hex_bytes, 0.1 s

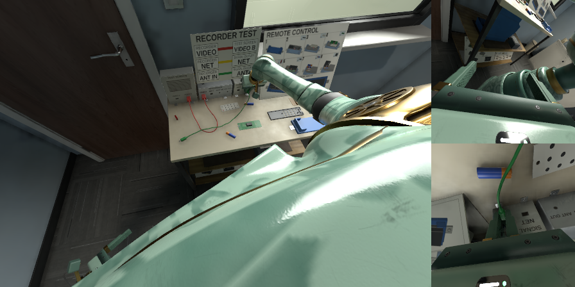R 172 543 624, -8 90 43, -98 0 -19, 12. L -285 614 -66, 58 40 71, 81 -41 -42, 110. Base. Camera 1386, 0 88 48, 100 0 0

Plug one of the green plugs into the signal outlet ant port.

800800800800800800C83800800800800800800000800800800
